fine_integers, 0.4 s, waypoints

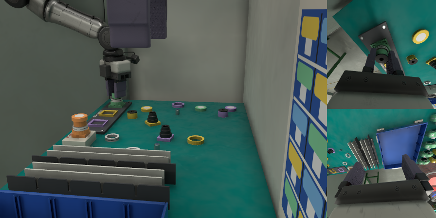R 385 -229 280, 0 0 -100, 0 -100 0, 94. L 156 390 53, 0 0 -100, 81 -58 0, 29. Base. Camera 467 -595 302, -15 95 -29, 99 16 -1
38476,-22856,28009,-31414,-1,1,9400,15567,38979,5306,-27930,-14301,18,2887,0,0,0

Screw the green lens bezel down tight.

38465,-22849,28066,-31418,0,-5,9400,15682,39036,5234,-25569,-18346,6,4187,-22,-5,5
